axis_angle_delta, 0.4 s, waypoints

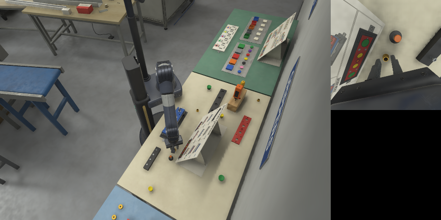R -97 -491 34, 0 0 -100, -99 14 0, 30. Base. Camera -299 -1101 1356, 17 57 -81, 92 -39 -9

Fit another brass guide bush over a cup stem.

position: 0.0 0.0 -1.4; gripper: 3.0
base: 0.0 0.0 0.0
